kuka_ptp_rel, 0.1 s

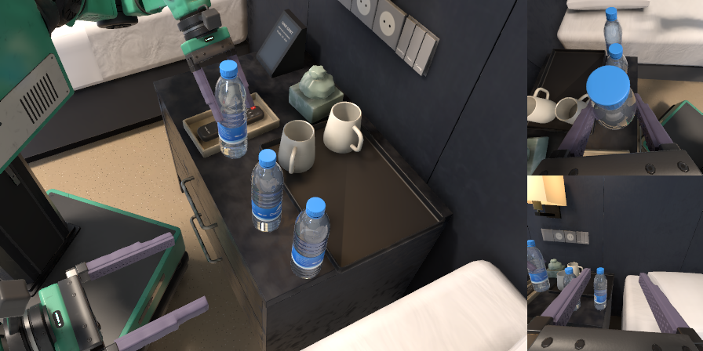R joints -17 58 11 118 -52 34 -67, 473 -156 329, 64 76 -10, 76 -65 -3, 80. L joints -21 50 36 132 -102 81 -17, 388 215 228, 52 -38 -76, -59 -81 0, 55. Torso joints 487. Camera 633 -335 789, -20 59 -79, 95 32 0

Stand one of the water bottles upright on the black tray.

R: PTP_REL {A1 0.09, A2 0.02, A3 -0.10, A4 -0.06, A5 0.01, A6 -0.01, A7 -0.01}
L: PTP_REL {A1 2.43, A2 2.10, A3 -2.54, A4 -1.58, A5 -0.20, A6 -0.92, A7 1.53}
L: GRIP(45.4)
